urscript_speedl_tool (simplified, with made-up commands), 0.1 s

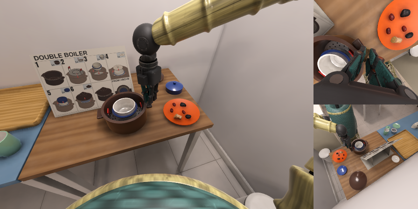R -29 335 391, 0 100 0, 83 0 -56, 12. Head -1 44. Camera 464, 0 69 72, 100 0 0

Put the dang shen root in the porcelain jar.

speedl(in_tool([-0.160, -0.183, -0.007, 0.00, -0.01, -0.21]), a=5)
rq_move(235)
set_head([0.00, 0.00])
